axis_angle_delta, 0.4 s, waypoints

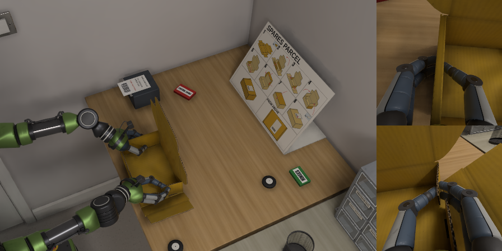R 603 -115 811, 90 -11 -41, -13 -99 -1, 0, tips 0 -9 145, 12 6 146, -12 6 146. L 610 107 787, 74 -1 -68, -3 -100 -3, 5, tips 0 10 143, 12 -11 146, -12 -11 145. Base. Camera 354 -854 2121, 26 57 -78, 91 -42 0

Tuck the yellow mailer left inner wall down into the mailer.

right position: 0.1 0.2 -0.4; rotation: -0.32 -0.91 0.27 1.1; gripper: 0.0; thumb: 0.0 1.6 -0.8; index: 0.0 -1.2 -0.6; middle: 0.0 -1.4 -0.6
left position: 0.0 -0.4 -0.8; rotation: -0.63 0.77 0.09 2.4; gripper: 1.3; thumb: 0.0 0.5 0.0; index: 0.0 -0.5 0.0; middle: 0.0 -0.5 0.0
base: 0.0 0.0 0.0
